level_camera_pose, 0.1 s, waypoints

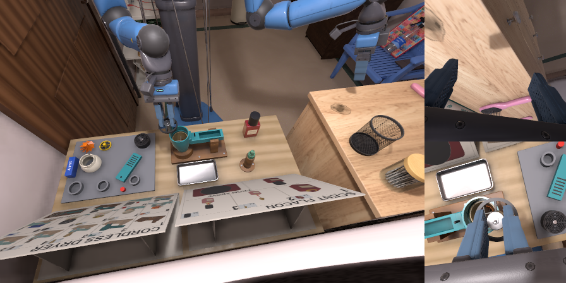R -139 480 359, 2 90 -43, -100 -1 -7, 23. L 512 416 542, 37 90 -20, 53 -3 85, 94. Base. Camera 1461, 1 86 51, 100 -1 0
R465620340502590457400499493023 L628604385537590480553497585094 B500500500

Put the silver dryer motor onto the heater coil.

R472625338502591458400500496000 L628604385537590479554497584094
